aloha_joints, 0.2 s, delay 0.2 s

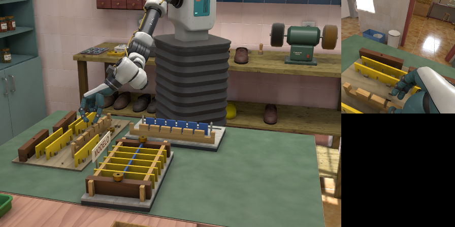R joints 27 34 56 -14 -82 123, 447 -665 100, 34 -27 -90, -62 -78 0, 19, tips 15 30 124, 23 64 126, 7 64 125, -10 40 66, -21 39 60. Torso joints 441. Base. Camera 1878 -1023 640, -85 40 -34, 43 90 0
[0.479, 0.594, 0.979, -0.246, -1.428, 2.145, 0.20, 0.015, 0.030, 0.124, 0.023, 0.064, 0.126, 0.007, 0.064, 0.125, -0.010, 0.040, 0.066, -0.021, 0.039, 0.060, 0.441, 0.000, 0.000, 0.000]

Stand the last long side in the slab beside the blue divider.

[0.504, 0.591, 0.935, -0.257, -1.423, 2.161, 0.20, 0.015, 0.030, 0.124, 0.023, 0.064, 0.126, 0.007, 0.064, 0.125, -0.010, 0.040, 0.066, -0.021, 0.039, 0.060, 0.441, 0.000, 0.000, 0.000]
